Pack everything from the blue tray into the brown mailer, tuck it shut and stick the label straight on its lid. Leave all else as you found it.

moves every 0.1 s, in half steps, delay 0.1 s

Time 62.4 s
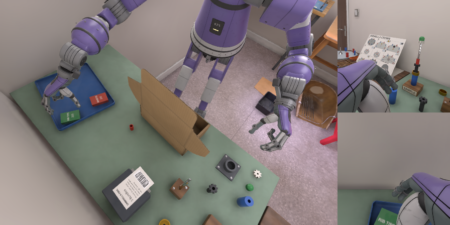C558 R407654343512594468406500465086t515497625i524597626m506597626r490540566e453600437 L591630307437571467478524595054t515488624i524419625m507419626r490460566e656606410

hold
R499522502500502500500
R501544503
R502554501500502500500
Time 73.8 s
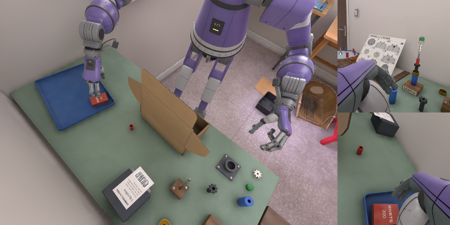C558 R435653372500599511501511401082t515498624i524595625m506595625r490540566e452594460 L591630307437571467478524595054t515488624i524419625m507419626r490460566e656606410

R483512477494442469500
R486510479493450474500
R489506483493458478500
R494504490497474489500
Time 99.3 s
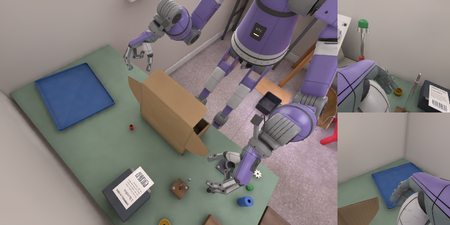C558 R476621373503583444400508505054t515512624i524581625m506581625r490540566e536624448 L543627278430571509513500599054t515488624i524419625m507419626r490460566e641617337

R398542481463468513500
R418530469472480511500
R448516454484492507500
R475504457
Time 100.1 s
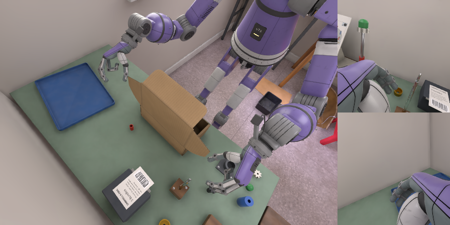C558 R459627363508571430401500488054t515512624i524581625m506581625r490540566e530621449 L543627278430571509513500599054t515488624i524419625m507419626r490460566e641617337

R513502484 L486500512
R526500472 L475500526
R535500484 L487500538
R544500506 L508500542
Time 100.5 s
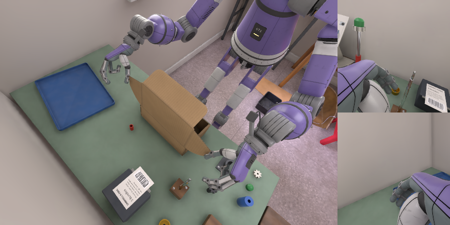C558 R462627361508571430401500488050t512517624i524581625m506581625r490540566e532622447 L541627282430571509513500599050t512483624i524419625m507419626r490460566e639618339

R552504514t504495501 L517504550t504505501
R555504510t506492501 L512504553500502500500t505507501
R553504502500492502500t506492501 L505504552498508502500t506507501
R549502497499482506500t505494500 L499502547494518501500t504506500
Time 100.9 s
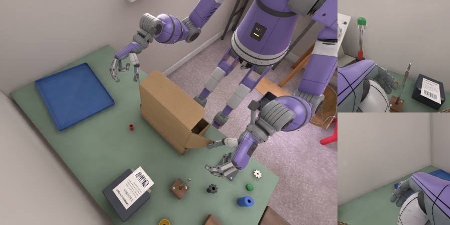C558 R472627364510571430401499486054t514512625i524581625m506581625r490540566e538625452 L544627291430570510515501599053t515487625i524419625m507419626r490460566e645621343

R540500491498470512500t504496500 L493500539489530502500t503504500
R533498486497462514500 L486496534485540503500t502503500
R528496481495456515500 L480494529485544505500
R524496480495456513500t502498500 L479494525485544505500
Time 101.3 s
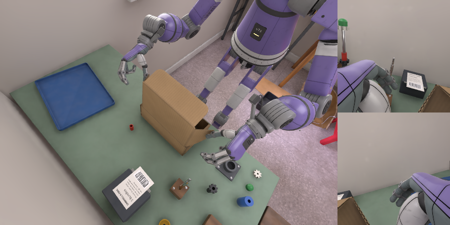C558 R480626361521571432408490462056t516511625i524581625m506581625r490540566e535623459 L541626299432571521540510591056t516489624i524419625m507419626r490460566e651617339

R522496480494456513500 L481496523487544506500t501502500
R522494480494458513500t502499500 L480496523487542506500t501501500
R522494478491458515500 L480496523486544508500
R522494478492456513500t502499500 L480496523488544508500
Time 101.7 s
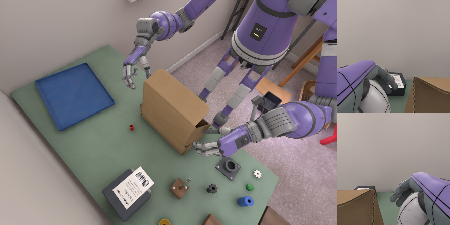C558 R485625357533571438426479436055t516511624i524581625m506581625r490540566e527618462 L537626304438571534565521573056t515489624i524419625m507419626r490460566e653609330

R522496478492456513500 L480496521488542508500t502500500
R522496480492458513500t501500500 L480496523488542510500
R523498484487462516500 L485496526485538514500t502500500
R526500493484468519500t501501500 L493500527483532517500
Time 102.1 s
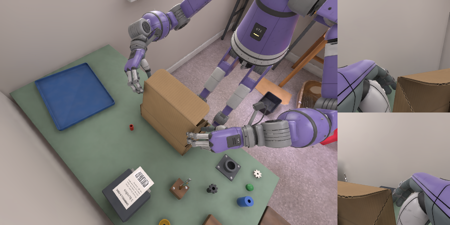C558 R490625353544571445450468420056t515511624i524581625m506581625r490540566e522614459 L534625309445571545581532549055t515489624i524419625m507419626r490460566e649605324

R529508505480480523500 L507506530478520522500t501499500
R529512520475492526500 L519512528475508526500
R530516526473498525500 L527516529473500527500
R528518526473500525500t501501500 L527518527473500527500i499500500
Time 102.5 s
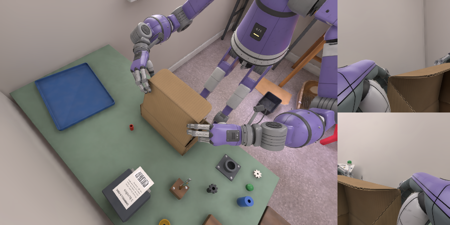C558 R495626356537568437465448422055t515512624i524582625m506581625r490540566e529619462 L536627314437568538578552535055t515488624i524418625m507419626r490460566e654610331

R525520527477500524500 L528520526477500524500
R527526531482502521500 L532526526482500519500
R526528535488500512500 L536528527490500512500i500502500
R528530536495500503500i500498500 L538530527
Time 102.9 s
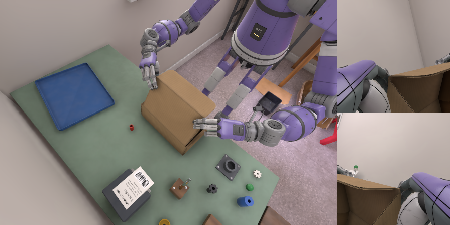C558 R500631362527564428473433431055t515512624i524583625m506581625r490540566e540623467 L542631319428563529570567527056t515488624i524417625m507419626r490460566e659617343

R528532534i500497500 L534534527t502499500
R529538530 L529538528i500504500
R525540527i499496500 L526540525
R522540522i499495500 L522538522
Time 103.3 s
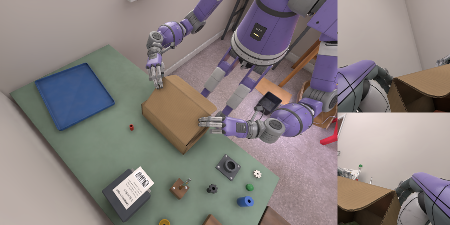C558 R505638368527564428473433431055t515512624i524583625m506582625r490540566e548625472 L549638324428563529569567527055t515488624i524418625m507419626r490460566e663620351

R514526513 L514526515t501499501i499504501
Li499504500
Li500503500
R500500500
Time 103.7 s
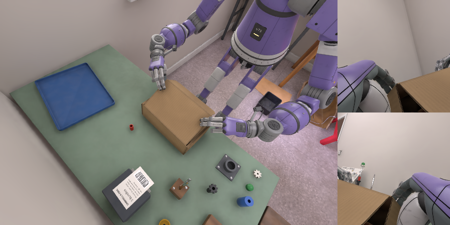C558 R507641370527564428473433431055t515512624i524581626m506582625r490540566e550625472 L550641326428563529569567527055t515488625i523420626m507418626r490460566e664621354

R498496500t501498501i500501500m500502500 L500498498t501502500i500498500m500497500
R484482499t501495501i500504500m500505500 L499482484t501505500i500495500m500495500
R465464504t501495500i500505500 L500464467t501505499i500494499e507482465
R452450526i500504500 L521452455t500503499
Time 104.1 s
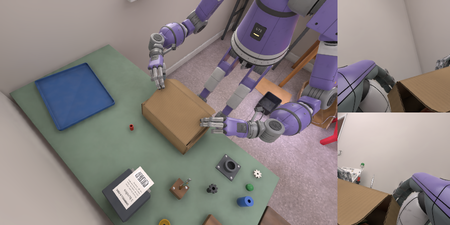C558 R504638370528564428473433431063t516507625i524585626m507586625r490540566e547624472 L551638323428563529569567527063t516492625i524415626m507414626r490460566e664619351

R457442547502500500500t499499500 L545452453t499501500
R476424542512502502500t499500500 L556454462t499500500
R501410518524506502500 L548466472
R523402488532508504500 L527482485
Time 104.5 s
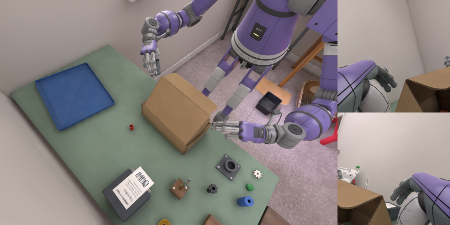C558 R498623377525570433472439426065t515506625i524586626m507587625r490540566e538617482 L560629315428563529569567527065t515493624i524413625m507413626r490460566e672614347

R536404468536510505500e417442517 L509494494
R535418464532510504500
R528432471524508504500
R515464485514506503500 L500500500
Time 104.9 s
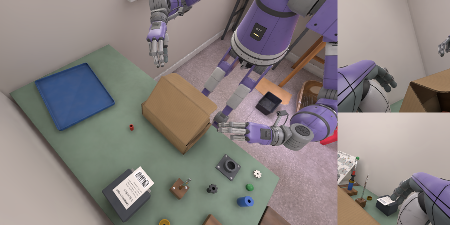C558 R505607372519584449470456416065t515507625i524586626m507587625r490540566e523608481 L561628314428563529569567527065t515493624i524413625m507413626r490460566e672613347

R505486493
hold
hold
R522510480507514505500t500501500i500498500m500497500 Lt500497500i500504501m500503500
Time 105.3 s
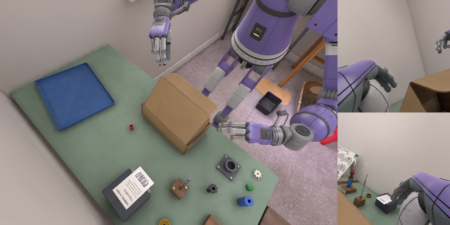C558 R505605371518585451469458415065t515507625i524586626m507587625r490540566e521607480 L561628314428563529569567527065t515493624i524413625m507413626r490460566e672613347

R546518460514532515500t500507500i500492500m500492500 Lt500492500i500506501m500509500
R564520441516546521500t500510500i500489500m500489500e544570394 Lt500495500i500506500m500505500
R565520435518550522500t500510500i500495500m500495500e560576365 Lt500496500i500505500m500506500
R567522433518554524500t500503500i500496500m500496500 Lt500496500i500505500
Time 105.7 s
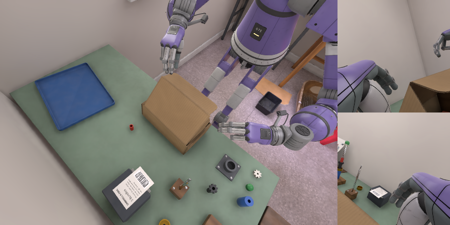C558 R516610361495591459451462422046t515516625i524577626m506577626r490540566e529619461 L561628314428563529569567527052t515487624i524420625m507420626r490460566e672613347

R567526433520554524500t500503500
R555538453515540519500t500502499i500497499m500497499r500500499 Lt500498500i500501500m500502499
R534552480508522514500t500501500i500499500m500499500r500500499 Lt500494499i500504499m500504499r500500499
R514562501501508508500t500501500r500499500e522512533 Lt500499500i500501500m500501500r500500501
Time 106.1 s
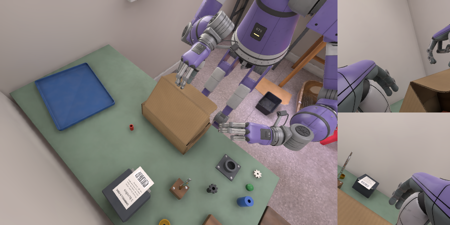C558 R526617352474592472435462434041t515518624i524574625m506575625r490540566e543626442 L561628314428563529569567527043t515482624i524424625m507425625r490460565e672613347

R504554503495502507500r500500501 Lm500499500r500500501
R496550497492500509500 Li500498500
R493550495490500510500
R493548495488500512500
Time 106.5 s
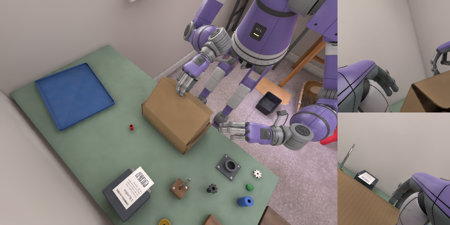C558 R526627352468589468437455437041t515519624i524575626m506575625r490540567e545627451 L561628314428563529569567527044t515482624i524424625m507424625r490460566e672613347

R494546497485500515500
R501548504480500523500
R510548512475500526500
R515544517478498520500
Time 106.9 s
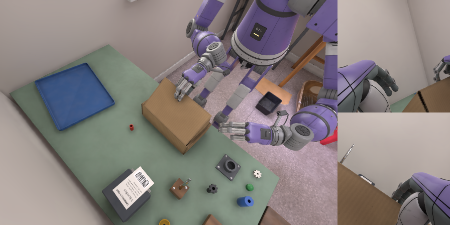C558 R526636352456579457444438445041t515519624i524575626m506575626r490540567e550628461 L561628314428563529569567527044t515482624i524423625m507424625r490460566e672613347

R514534515488498510500e512496535
R508520514505500497500
R504506513517500483500
R504498511525500474500i500497499m500497499
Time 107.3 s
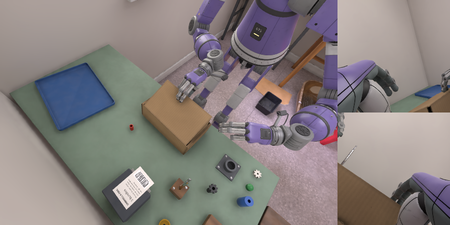C558 R528640355457579457444439444044t516518625i524577626m507577626r490540567e552627464 L561628314428563529569567527044t515482624i524423625m507424625r490460566e672613347

R504500511527500473500
R506508509527500475500i500496499m499496499
R509520508522500478500m499496499 L498500500
R509530508515500485500 L478504490497492495500
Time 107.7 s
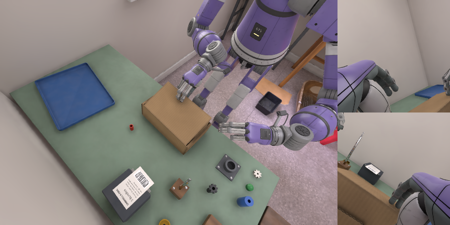C558 R530642357472592472435461435042t515519625i524575625m506577626r490540567e550628460 L561628314428563529569567527044t515482624i524423625m507424625r490460566e672613347

R507538507508500491500m500495499 L451508479494484491500
R505536507m500495499e498500510 L436510472490478488500
R501530504i500501501e497498507 L433512469490476488500
R500524502m500496499 L433512469490476488500
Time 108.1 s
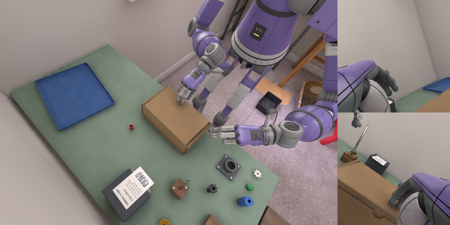C558 R531649359476594475434465434040t515519625i524574625m506575625r490540567e550628461 L550631309430570516570563533044t515482624i524423625m507424625r490460566e667611339

R500516500 L434508469490478490500e448502472
L436508472490480490500
R500500500 L436510472492478488500
R498480500498500498500m500498500 L427514466490474486500
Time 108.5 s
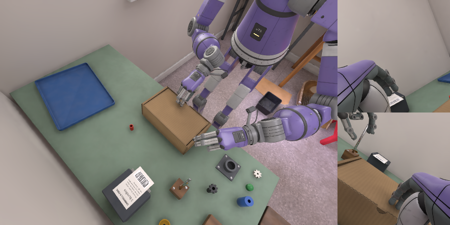C558 R531651359476594475434465434040t515519625i524575626m506573624r490540567e550628461 L537633302434575502570560539044t515483624i524423625m507424625r490460566e653616338

R492454499494504497500 L412516457489470484500
R472444497487510481500m500502501 L403518455487466483500
R452454497482518464500m500503501 L403520455487466481500e355510546
R438468495479524451500 L402520457485466481500e363486527
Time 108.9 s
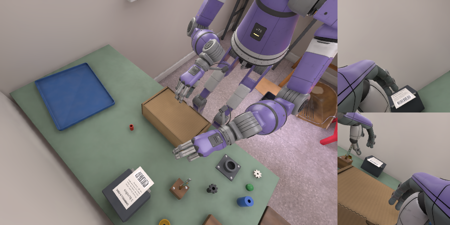C558 R526642358486594470425470441040t515519625i524575626m506574625r490540567e549628460 L518637293445582482567556550044t515483624i524423625m507424625r490460566e625623348

R436478494479526447500 L402518457485468483500e372468513
R436482494477526447500 L411516463486470485500e382458511
R438486497477524447500 L428514470490476486500e403458508
R438486497477524447500 L457506482494486491500e438468507
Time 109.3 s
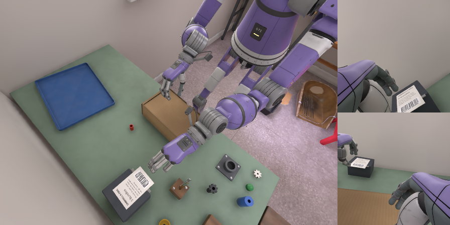C558 R514638356514588455409494459041t515519625i524575626m506575625r490540567e545627457 L501640284459585466562553558044t515483624i524423625m507424625r490460566e602615350

R438488497479524447500 L483504493497494495500e473486503
R448488496482522454500
R458492496485518463500
R474494499490512476500
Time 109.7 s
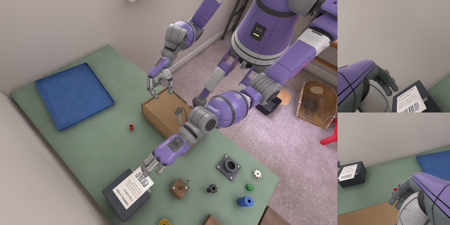C558 R504635355534573441406521472041t515519625i524575626m506575625r490540567e542626452 L499640283462585464561553559044t515483624i524423625m507424625r490460566e598613350

R490498500
hold
hold
L493524493495500503500t500498500i500501500m500501500e497494493
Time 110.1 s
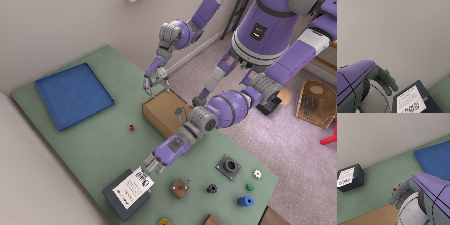C558 R503634355536571439407524474041t515519625i524575626m506575625r490540567e542626452 L499640283462585464561553559044t515483624i524423625m507424625r490460566e599613350

L486546487493500507500t500495500i500504500m500505500e490488490
L486554487t500495500e483484493
L488548490497502504500t500495500i500504500m500505500e474480495
L485532485t500496500i500504500m500505500e467472494
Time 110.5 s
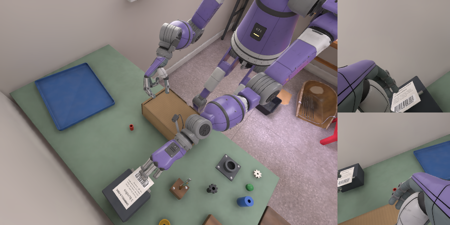C558 R503634355536571439407524474041t515519625i524575626m506575625r490540567e542626452 L496649280459582461560557557034t515477624i524428625m507429625r490460566e595610349

L483522485t500496500i500504500m500504500e461464491
L486508489t500496500i500504500m500505500e473472493
Lt499496500i500504500m500505500
R500500500 Lt499495500i500504500m500505500
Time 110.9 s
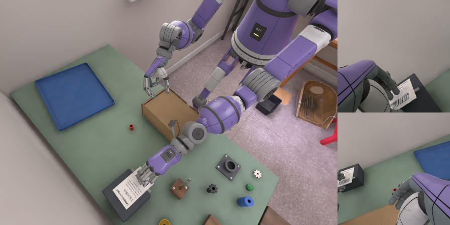C558 R503634355535571439407524474041t515519625i524575626m506575625r490540567e542626452 L494652278458582461560557556024t515473625i524433625m507435625r490460566e590605347

Lt500495500i500504500m500505500
Lt500495500i500504500m500505500
Lt500495500i500504500m500505500
Lt500495500i500504500m500505500
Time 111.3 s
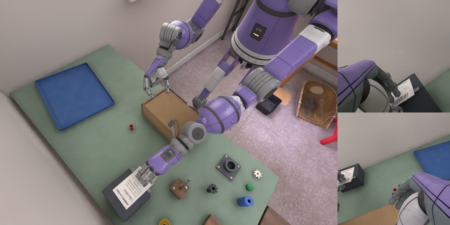C558 R503634355536571439407524474041t515519625i524575626m506575625r490540567e542626452 L494652278458582461560557556012t515466625i524438625m507442625r490460566e590605347

Lt500495500i500504500m500505500
Lt500495500i500504500m499500500
L500502500t500499499i500505500m500500499
Lt500499499i500505500
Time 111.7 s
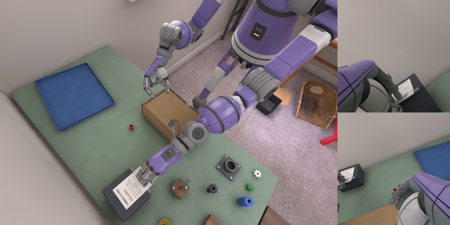C558 R503634355535571439407524474041t515519625i524575626m506575625r490540567e542626452 L494652279458582461560557556007t515464625i524443625m506442626r490460566e590605348

Li500505500
Lt500493498i499500499m500502499r500500499
Lt501489497i499501499m499503499r500500498
Lr500500497
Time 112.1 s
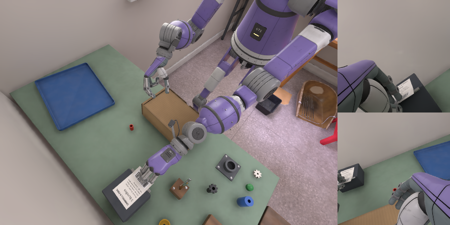C558 R503634355535571439407524474041t515519625i524575626m506575625r490540567e542626452 L494652279458582461560558556005t515463624i524444625m506443625r490460565e590605348

Li499503499r500500497
L500502498500500500500t501493498r500500497
L498492498497500504500t501492498i499504498m500505498r500500497
L497478495495500507500r500500497e509506498
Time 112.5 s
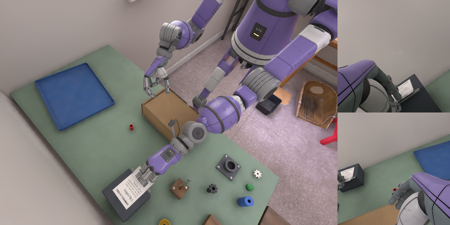C558 R503634355536571439407524474041t515519625i524575626m506575625r490540567e542626452 L494651278457581460559559556001t515460624i523444625m506443625r490460561e590606348

L498464498490500510500t501492497i500505498m500505498e521514496
L504456501490500510500r500499498e532520494
L511448508490500510500r500499498e543526490
L514442513490500510500i499504499r500499498e547526488
